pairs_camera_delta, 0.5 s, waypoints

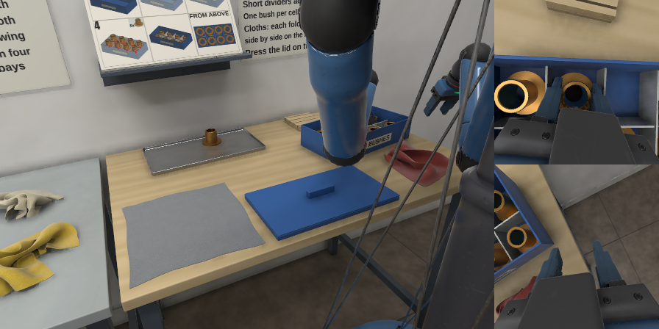R 636 -183 1111, -2 54 84, 99 -11 9, 48. L 321 -131 1178, -15 56 82, 92 -22 32, 43. Base. Camera 500, -5 -88 -47

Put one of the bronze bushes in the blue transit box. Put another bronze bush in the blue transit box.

R: position x=+0 y=+0 z=+0 | L: position x=+0 y=+1 z=+1 rotation rx=+0.3 ry=+0.1 rz=-0.1 grip=+15 | base forward=+0 left=+0 turn_left=+0.0
